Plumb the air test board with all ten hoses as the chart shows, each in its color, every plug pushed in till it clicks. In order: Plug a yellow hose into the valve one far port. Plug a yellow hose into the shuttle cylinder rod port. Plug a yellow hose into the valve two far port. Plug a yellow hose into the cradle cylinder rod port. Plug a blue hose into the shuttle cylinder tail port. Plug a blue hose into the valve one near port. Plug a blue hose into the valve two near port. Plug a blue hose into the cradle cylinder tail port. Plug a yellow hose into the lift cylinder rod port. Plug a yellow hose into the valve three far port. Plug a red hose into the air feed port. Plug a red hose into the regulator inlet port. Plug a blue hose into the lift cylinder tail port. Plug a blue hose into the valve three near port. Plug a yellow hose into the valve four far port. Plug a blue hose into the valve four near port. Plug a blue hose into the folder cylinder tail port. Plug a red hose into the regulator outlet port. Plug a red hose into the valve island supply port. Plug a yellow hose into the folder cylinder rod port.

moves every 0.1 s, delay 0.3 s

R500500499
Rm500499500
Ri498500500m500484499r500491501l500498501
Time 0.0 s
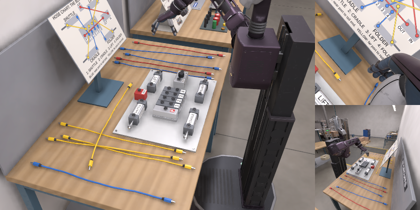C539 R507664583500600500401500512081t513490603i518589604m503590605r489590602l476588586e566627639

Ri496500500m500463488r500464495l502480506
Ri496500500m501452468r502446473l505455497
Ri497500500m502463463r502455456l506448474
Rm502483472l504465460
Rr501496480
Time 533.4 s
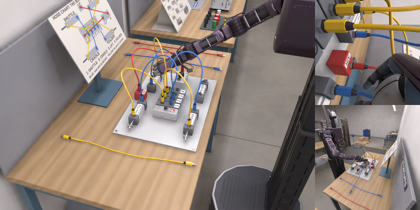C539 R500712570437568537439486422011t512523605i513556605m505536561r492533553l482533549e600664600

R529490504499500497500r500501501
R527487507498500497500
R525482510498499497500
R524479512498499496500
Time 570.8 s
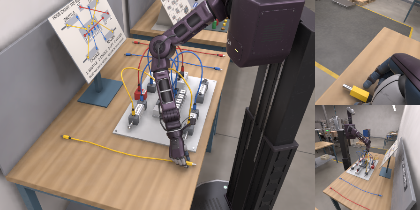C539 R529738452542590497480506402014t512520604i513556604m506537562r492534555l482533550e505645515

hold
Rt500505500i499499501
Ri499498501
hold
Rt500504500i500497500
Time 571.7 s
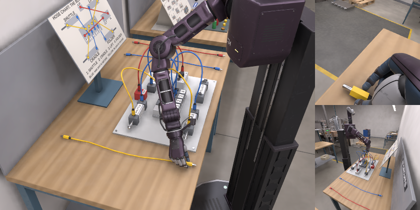C539 R529738451542590496480505402007t513526604i513554605m506537562r492534555l482533550e505645515

Rt502517494i503483494m500500498r500500498l500500498
Rt504528487i505473487m500500497l501500498
Rt504529485i506471484r500500497
Ri505471485m500500497l501501498
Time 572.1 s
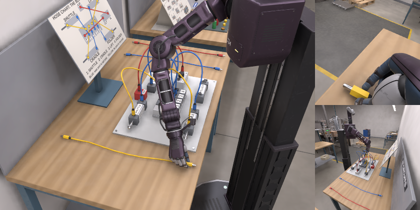C539 R529738451542590496480505402004t513528604i513553605m506537562r492534555l482533550e505645515

Rm500500497r500500498
Rt504528486r500500498l500500498
Rm500500497r500500498l500500498
hold
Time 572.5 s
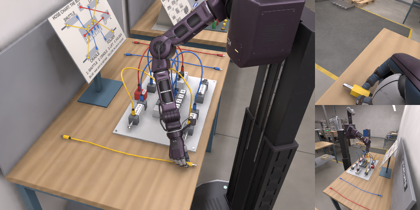C539 R529738452543590496480505402001t513530604i514551604m506537558r492534552l483534547e505645515

Rm500500498r500500498l500500498
Rm500500498r500500498
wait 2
Rm500501498r500501499l500501499
hold
R503503503
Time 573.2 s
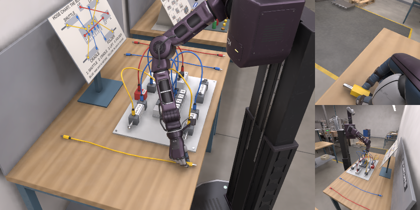C539 R529738452543590496480505402002t513530604i514551604m506538553r492534548l482534544e505645515

R503498503
R504488502i505473486r499501499l500501499
R503472501501500499500
R500469500t504522491i504479491
R499481499500500500500t503517494i502484494r500501499
Rt504520492i504481492
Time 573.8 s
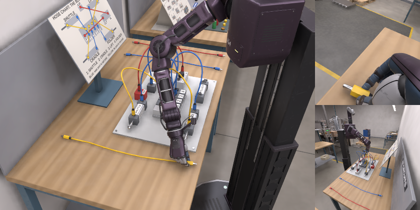C539 R530735452543590498480507402002t512530604i513550604m506538552r492535547l482535543e506647523

Rt503513495i502488496
hold
R501500500
hold
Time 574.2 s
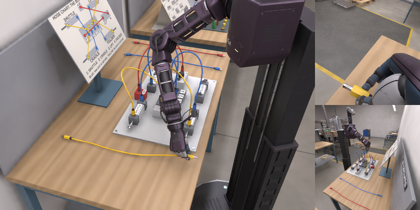C539 R530729452543590498480507402003t512529604i513550605m506538552r491536547l482535542e505646527

R501492500
R501478499
R500466499
R501462499t502515495i502486495
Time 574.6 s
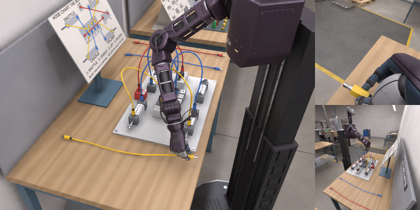C539 R530729453543590498480507402003t513529604i513551605m506538552r492536546l482535542e505646528

R501461499t502518493i503483493
R501462499t503521491i504481492
R501470499t503524489i504478490
R501485499t504527487i505476488
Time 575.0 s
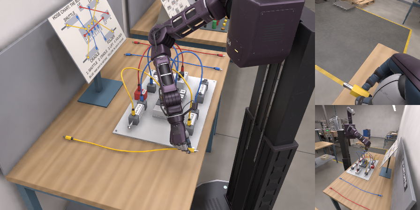C539 R530715453543590498480507402003t513529604i513551605m506538552r492536546l482535542e503641534

Rt503525489i504477489
Rt502516494i502485494
Rt502513496i502488496
hold
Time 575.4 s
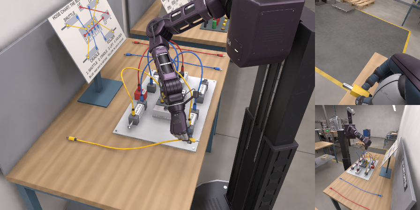C539 R529705453543590498480507402002t513530604i514550605m506538552r492536546l482535542e502638537

R502499499500500501500
R502495499501499503500e496494497
R502490500501499507500e491487495
R502485499501500510500e488481493
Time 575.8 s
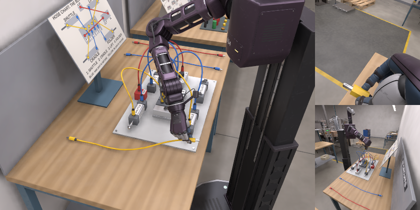C539 R529706453543590498480507402003t513529604i513551605m506538552r492536546l482535542e502638537

R502481499499502511500e488479493
R502480498497502509500t503516494i502486495e489479493
R502483498497502507500t503514495i502488496e491483495
R502490498498501504500e495490496
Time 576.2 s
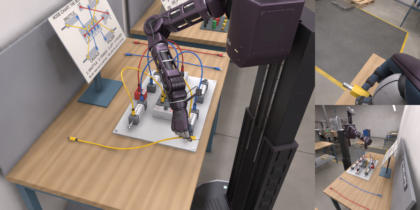C539 R530701453534594499480506402003t513529604i514551605m506538552r492536546l482535542e498632534

R501496498t502514495e498496498
Re499499499
hold
hold
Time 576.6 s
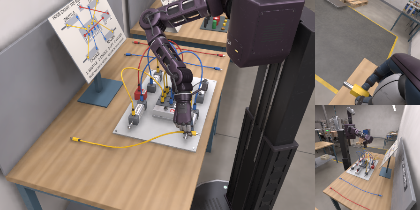C539 R530696452525597494477500403003t514529604i514551605m506538552r492536546l482535542e495627533

hold
hold
hold
hold
R509508500
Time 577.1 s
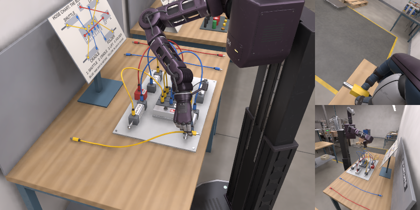C539 R530695452525597494477500403003t513529604i514551605m506538552r492536546l482535542e495627533

R518517502
R528523507499498499500
R535523513498496498500
R543518525496493497500e519523521
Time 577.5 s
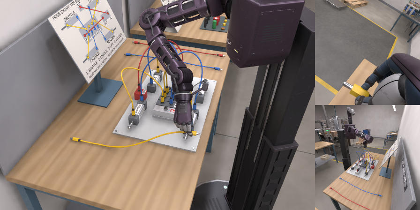C539 R532698452526597494477500403003t513529604i514551605m506538552r492536546l482535542e497631533

R547509536494490495500e519515532
R546499546492489495500
R541492550491490495500t502515494i501486495
R537489554489491497500t503518492i502483493
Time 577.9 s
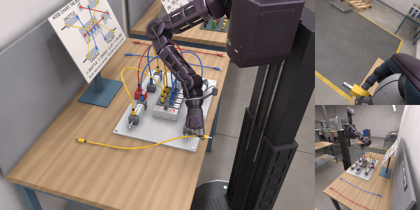C539 R546705460529595492484497401003t513529604i514551605m506538552r492536546l482535542e504641541

R532489555487493498500t503521491i503480492
R529491558486496501500t503524489i504478489
R527493558486498503500t503526487i505475487
R521496548489499504500t504529485i506473485
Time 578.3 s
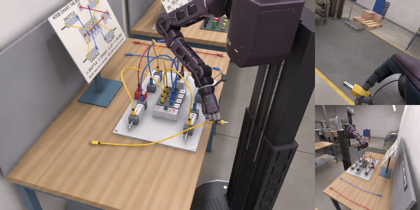C539 R563702480535592483497483401002t514529604i513551605m506538552r492536546l482535542e517639566

R514499537492500505500
R509500529494501505500t504526487i505476488
R508500529495502505500t503522490i504480491
R509500532495502506500t503520491i504482492e528476515
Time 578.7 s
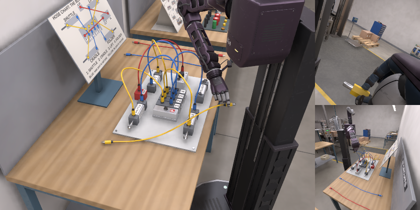C539 R572699501532589468501466406002t513530604i513550604m506538552r492536546l482535542e542629588

R509500538494504510500t503522490i504480491e518473512
R509501542494505513500t502515494i502487495
R509502548496507518500t502514495
R508503556499508523500t503518493i502484494
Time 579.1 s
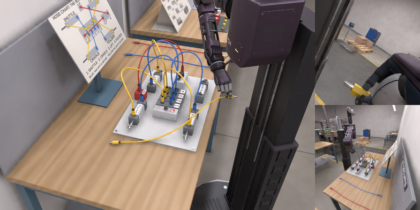C539 R576699513524589460502459409002t513529604i515550605m506538552r492536546l482535542e555619595

R503504559504508528500t504521491i503481492
R499505557508506531500t504524489i504478490
R494507552511504532500t505526488i505475488
R488507545512502531500t505528486i504472485
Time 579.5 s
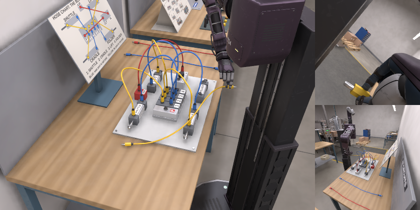C539 R578700534495589455504456411002t513530604i513551605m506538552r492536546l482535542e558611597

R478509539513501530500i504473485
R466510534512500528500
R455511525508500521500t506529485
R444512516503500513500
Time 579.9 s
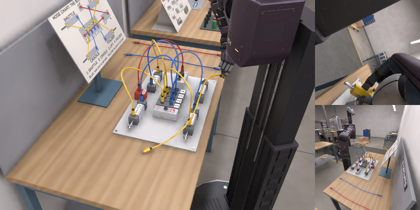C539 R574702556455584469515473405002t512530604i513550605m506538552r492536546l482535542e560611597

R437512505499500508500
R435511497498501505500t506521491i503481492
R437510492499501503500t505513495i501489496
R438508489500501502500t506516494i502486495
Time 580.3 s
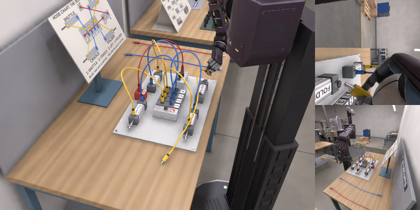C539 R554707566435572476521487403001t511530604i514550605m506538552r492536546l482535542e559613597

R444507488500500502500t506519492i503483493
R451506488t505522490i504480491
R462505489t505525488i504476488
R471503491t505527487i504474486
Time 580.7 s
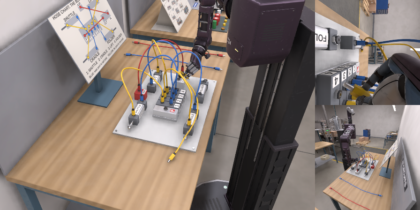C539 R528711563431568475521486403002t513529604i513551605m506538552r492536546l482535542e556617596

R482502494t505528486i506473486
R492500497
Rt504525488i505476488
R500499499t502517493i503483493
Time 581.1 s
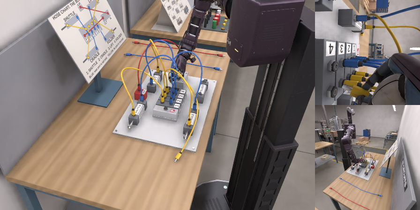C539 R513713560431568475521486403001t514530604i513550605m506538552r492536546l482535542e555621594

Rt501512496i502489496
hold
hold
hold
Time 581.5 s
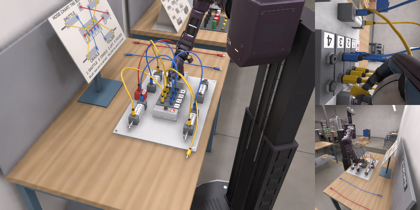C539 R512713560431568475521486403002t515530604i513550605m506538552r492536546l482535542e555621594

hold
hold
hold
hold
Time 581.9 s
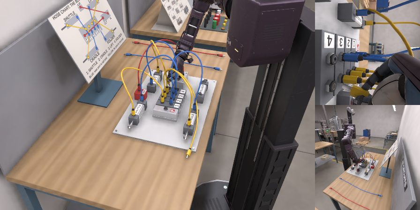C539 R512713560431568475521486403003t514529604i513551605m506538552r492536546l482535542e555621594

hold
hold
R499504499503500501500
R498508498506500502500
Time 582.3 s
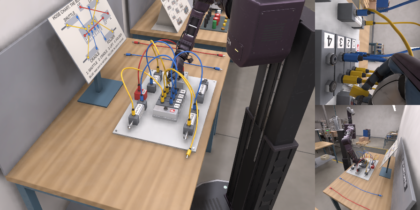C539 R513713560431568475521486403003t514529604i513551605m506538552r492536546l482535542e555621594

R499506498505500501500
hold
hold
hold
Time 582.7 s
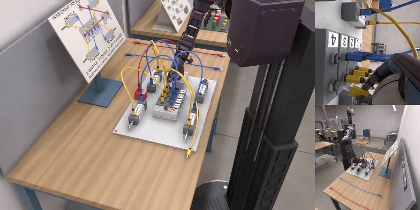C539 R512715560429568478521491403003t514529604i513551605m506538552r492536546l482535542e555622594

Rt500513496i502488496
hold
R498500499
hold
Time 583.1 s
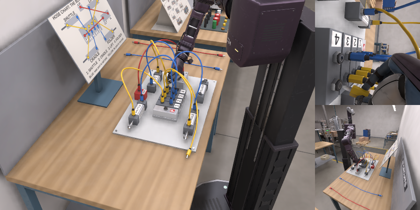C539 R512715560430568479521492403003t514529604i513551605m506538552r492536546l482535542e555622594

hold
hold
hold
hold
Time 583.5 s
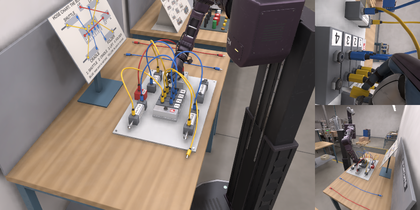C539 R512715560430568479521492403002t513529604i514551605m506538552r492536546l482535542e555622594

hold
hold
hold
R502499499
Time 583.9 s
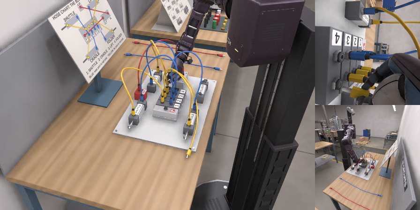C539 R512715560430568479521492403002t512529604i514551605m506538552r492536546l482535542e555622594

R503499498
hold
R501500498t503513495
hold
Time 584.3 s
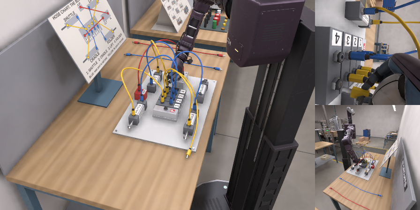C539 R512715560430568479521492403002t512529604i514551605m506538552r492536546l482535542e555622594

hold
hold
hold
R500500498
